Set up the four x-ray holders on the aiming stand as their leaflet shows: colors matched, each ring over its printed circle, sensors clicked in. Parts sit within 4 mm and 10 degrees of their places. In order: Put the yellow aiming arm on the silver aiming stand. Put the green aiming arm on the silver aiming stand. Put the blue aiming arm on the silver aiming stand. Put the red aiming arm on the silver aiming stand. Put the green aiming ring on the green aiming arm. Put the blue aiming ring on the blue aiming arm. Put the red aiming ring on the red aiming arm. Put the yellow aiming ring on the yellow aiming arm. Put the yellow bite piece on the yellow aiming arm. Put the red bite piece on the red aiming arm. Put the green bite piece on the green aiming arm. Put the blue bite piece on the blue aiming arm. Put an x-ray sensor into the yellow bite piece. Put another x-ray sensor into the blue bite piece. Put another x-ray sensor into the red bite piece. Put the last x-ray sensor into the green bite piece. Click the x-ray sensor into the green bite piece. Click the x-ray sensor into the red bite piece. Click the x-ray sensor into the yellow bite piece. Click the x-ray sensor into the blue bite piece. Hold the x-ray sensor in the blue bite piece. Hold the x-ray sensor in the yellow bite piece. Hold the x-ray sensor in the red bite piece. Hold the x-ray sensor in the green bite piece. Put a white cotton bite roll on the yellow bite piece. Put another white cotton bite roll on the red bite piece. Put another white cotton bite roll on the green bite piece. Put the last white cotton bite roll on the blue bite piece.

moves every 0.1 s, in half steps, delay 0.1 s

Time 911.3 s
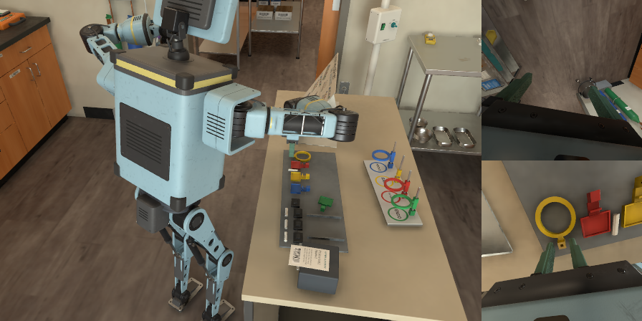C537 R547741582500600500484500401029e574663513 L409686671488597520419478554110e340641649

R500508500
hold
R500500500
R500498500500500500471
hold
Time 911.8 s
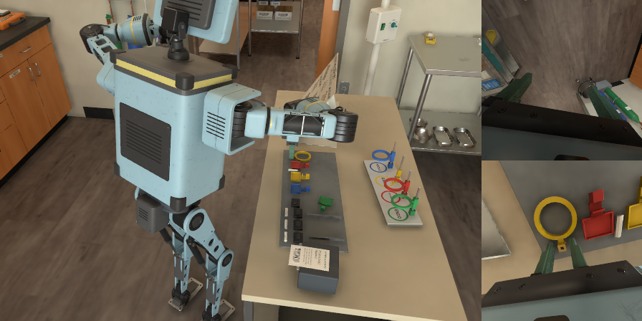C537 R547742582500600500484500401029e574664514 L409686671488597520419478554110e340641649

R500500500
hold
hold
hold
R500486500
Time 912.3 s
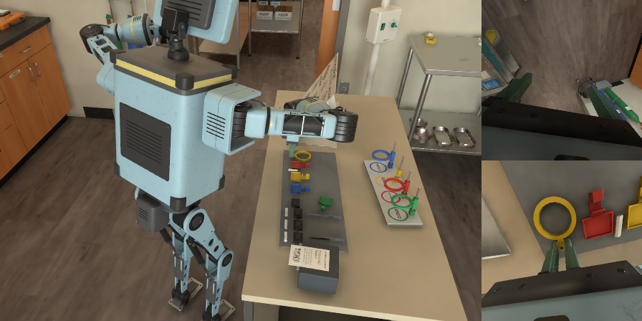C537 R547742582500600500484500401013e574664514 L409686671488597520419478554110e340641649

R501470499500502500500
R511454495500510500500e505472485
R527446488500524500500
R556444478500548500500
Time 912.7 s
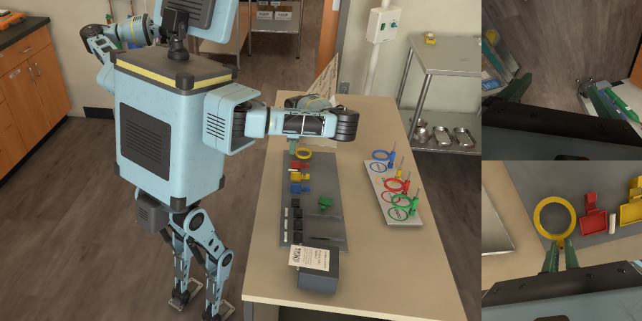C537 R548736582500600500481500402013e574661512 L409686671488597520419478554110e340641649

R582448467500572500500
R596456462499582499500
R600462460499586499500
R603464461499588499500e494482450
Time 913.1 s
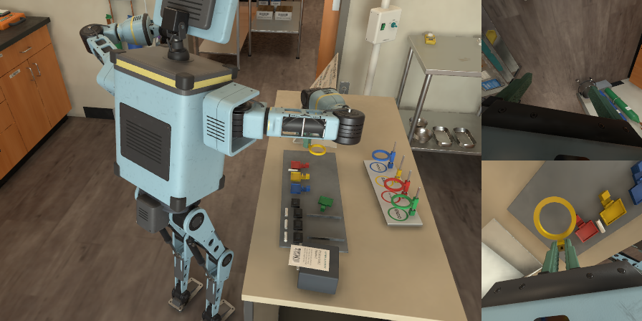C537 R561726577499600501444500417013e574656500 L409686671488597520419478554110e340641649

R600466460499588499500e494482459
R600470460499588499500e495488469
R599474462500586497500e495494477
R599474462500586497500e496494484
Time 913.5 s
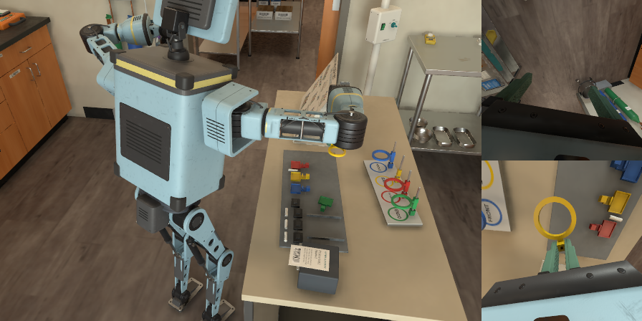C537 R583718568499600500405499470013e573653491 L409686671488597520419478554110e340641649

R600474460499586499500e499492493
R600478460499588499500e503494506
R599474462497586497500
R602474462499586496500
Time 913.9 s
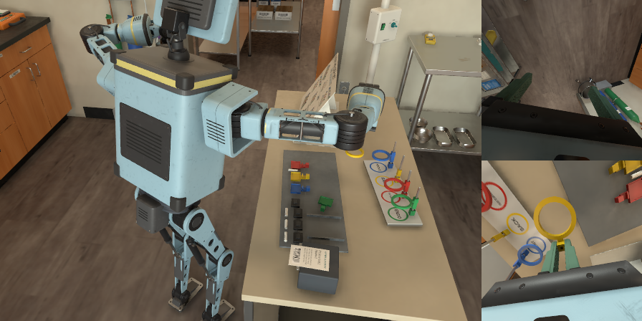C537 R608712558499600500410499543013e573652489 L409686671487597520419478554110e340641649

R600482460499586499500
R597484463499584499500
R592484466499580499500
R579488470497568497500
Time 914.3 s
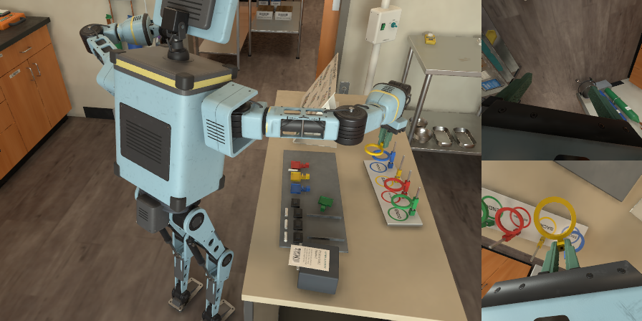C537 R630707549499600500454499589013e574651496 L409686671488597520419478554110e340641649

R566492476497556497500
R547496486499540499500
R529502492500524497500
R516504496499512499500
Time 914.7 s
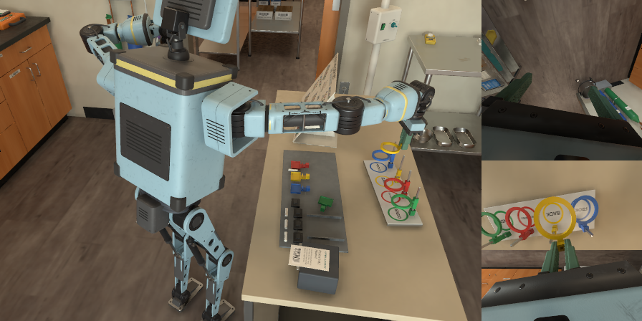C537 R644705544499600500496500600013e575651510 L409686671488597520419478554110e340641649

hold
R501500501
hold
R500500500
